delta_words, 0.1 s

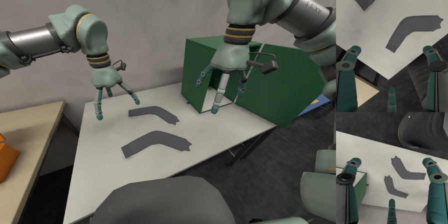R 164 207 313, 0 100 0, -99 0 -12, 142, tips 0 -82 147, 71 41 147, -71 41 147. L -206 275 354, 0 100 0, 99 0 13, 142, tips 0 82 147, 71 -41 147, -71 -41 147. Base. Head -7 42. Camera 1403, 0 67 74, 100 0 0

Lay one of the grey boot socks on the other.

R left 1 down 26 L down 25 B500500500
